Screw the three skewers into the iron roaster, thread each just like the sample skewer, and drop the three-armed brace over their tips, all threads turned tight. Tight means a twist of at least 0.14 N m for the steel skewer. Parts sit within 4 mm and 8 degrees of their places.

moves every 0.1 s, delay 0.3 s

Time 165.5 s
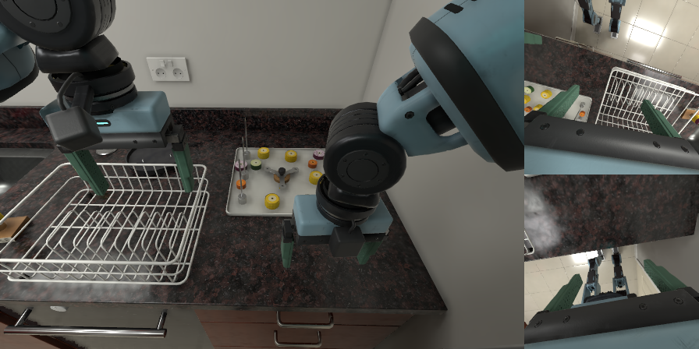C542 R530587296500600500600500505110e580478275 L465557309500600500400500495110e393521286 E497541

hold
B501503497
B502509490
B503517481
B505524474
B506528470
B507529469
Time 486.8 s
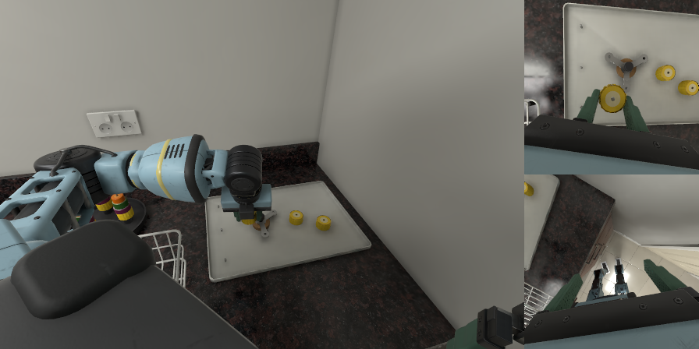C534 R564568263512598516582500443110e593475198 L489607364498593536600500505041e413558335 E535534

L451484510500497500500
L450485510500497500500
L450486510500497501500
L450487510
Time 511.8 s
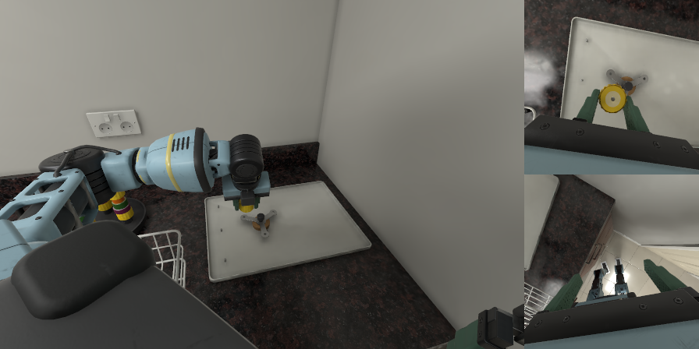C534 R564568262512598516582500443110e593475197 L486608372495593535599499516042e416560336 E535534

L447488495500500501500
L447488495
L447488494
L447487494
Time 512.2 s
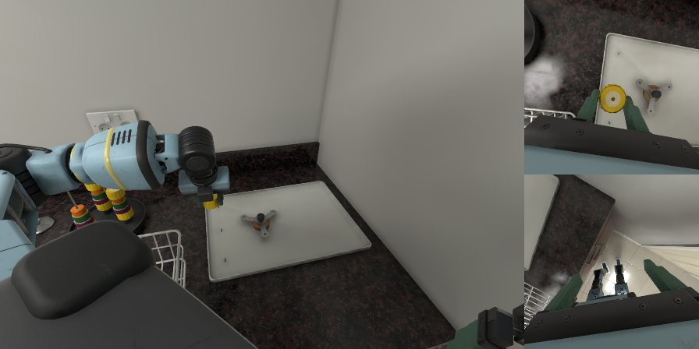C534 R564568262512598516582500443110e593475197 L465603370495593535599500516042e396553323 E535534

L447487494
L447488495e475487455
L447488495e479490456
L447488495e483490457
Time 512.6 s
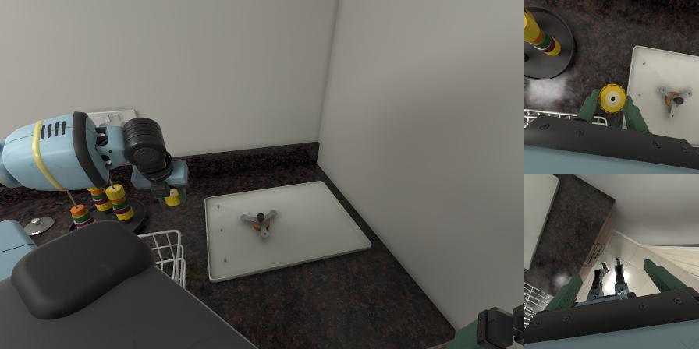C534 R564568262512598516582500443110e593475197 L441598368495593535599500516042e381544304 E535534

L446487495e487490459
L447489494e490493462
L447487495e492496464
L446487495
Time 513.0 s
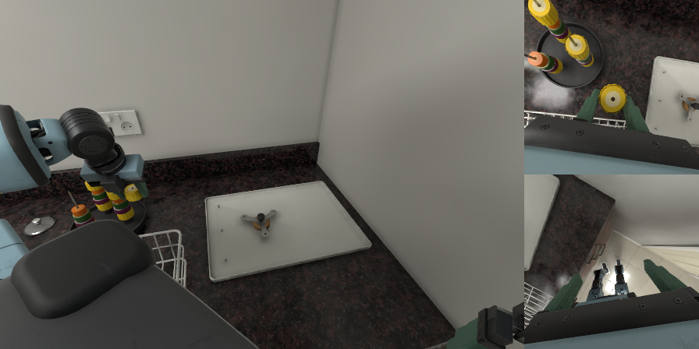C534 R564569263512598516582500443110e593475198 L418593366495593535599500515042e373540285 E535534

L447488495
L450490495
L456494496
L467502497
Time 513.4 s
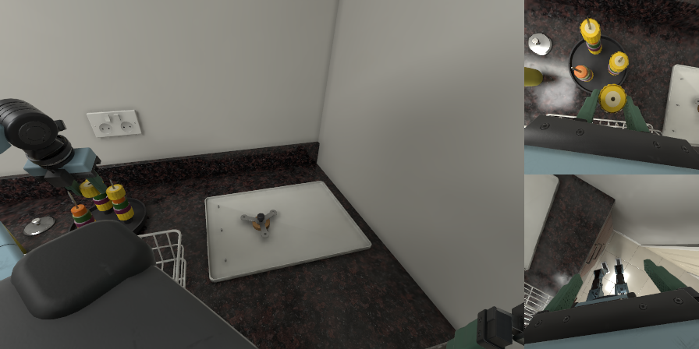C534 R564568263512598516582500443110e593475197 L391587363495594535599500516042e371538271 E535534

L482511498
L494512500
hold
L501501500
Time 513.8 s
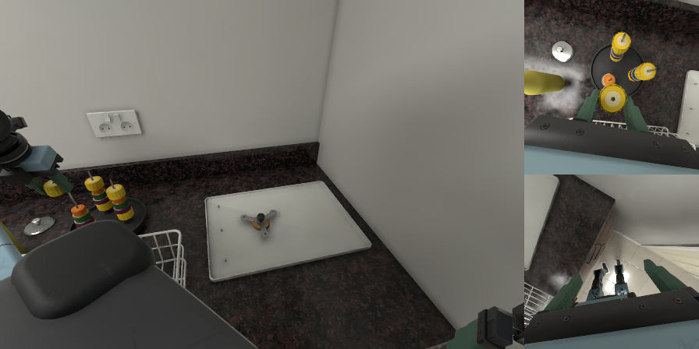C534 R564568263512598516582500443110e593475197 L380589362495594535599500515042e370538266 E535534

hold
hold
hold
hold
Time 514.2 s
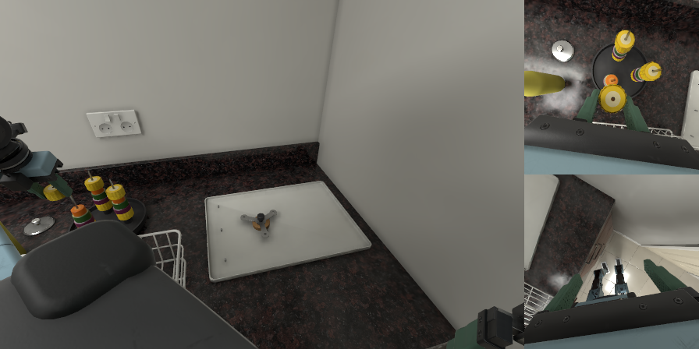C534 R564568263512598516582500443110e593475197 L380590362494593535599500516042e370538266 E535534

hold
L500498501
L500497501e500504501
hold
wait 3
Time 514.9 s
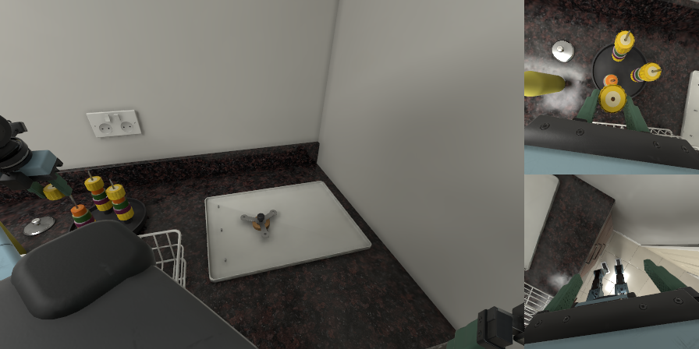C534 R564568262512598516582500443110e593475197 L379589362494593535599500516042e370539266 E535534

L498501511
L496503520
L497506519
L498509512
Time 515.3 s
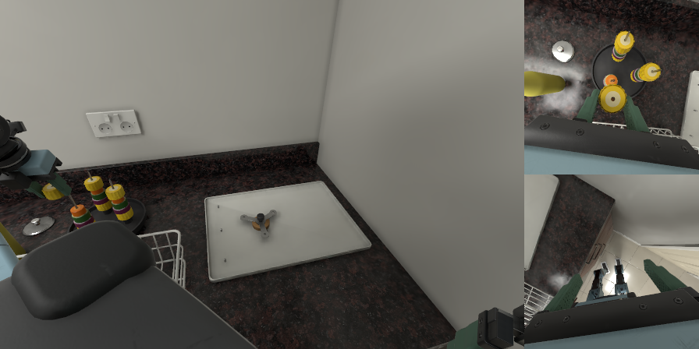C534 R564568262512598517582500443110e593475197 L379589365495594535599500515042e370539268 E535534

L499511505
L499515501
L500525500
L500533500
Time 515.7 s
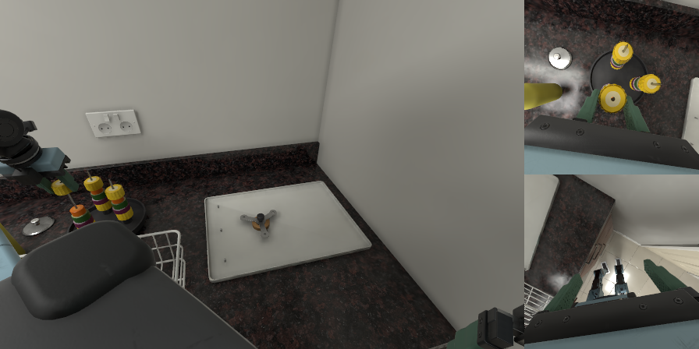C534 R564568262512598516582500443110e593475197 L378593369494594535599500516042e371540273 E535534

L500529500
L500519500
L500509500
hold
